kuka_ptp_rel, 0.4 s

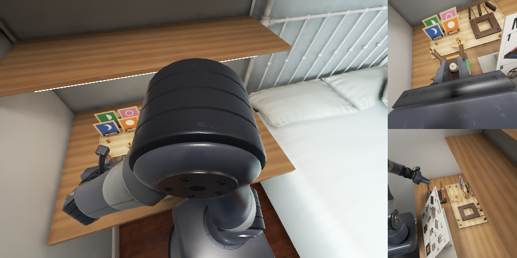R joints -74 22 111 -66 54 120, 323 325 226, 77 0 -64, -1 -100 -1, 25. Torso joints 468. Base. Camera 11 134 735, 58 -17 -80, -28 -96 0

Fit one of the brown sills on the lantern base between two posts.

PTP_REL {A1 11.92, A2 7.94, A3 -12.64, A4 8.67, A5 1.64, A6 -20.26}
